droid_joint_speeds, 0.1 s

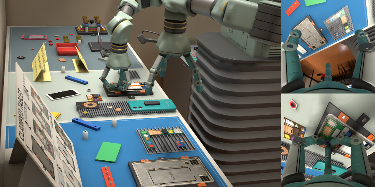R joints 82 39 -100 107 -128 93 40, 467 -185 20, 0 0 -100, -100 -2 0, 15, tips 0 -16 133, 13 7 132, -14 8 132. L joints 113 55 -102 121 -110 109 -61, 409 262 221, 0 0 -100, 0 -100 0, 142, tips 0 82 147, 71 -41 147, -71 -41 147. Torso joints 365. Base. Camera 786 1410 696, -23 -89 -39, -97 22 6

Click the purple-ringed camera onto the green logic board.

[0.05, 0.01, 0.01, 0.02, 0.03, 0.04, -0.02, 0.87, 0.000, 0.000, 0.000, 0.000, 0.000, 0.000, 0.000, 0.000, 0.000, 0.00, 0.00, 0.00, 0.00, 0.00, 0.00, 0.00, 0.00, 0.000, 0.000, 0.000, 0.000, 0.000, 0.000, 0.000, 0.000, 0.000, 0.000, 0.000, 0.000, 0.00]
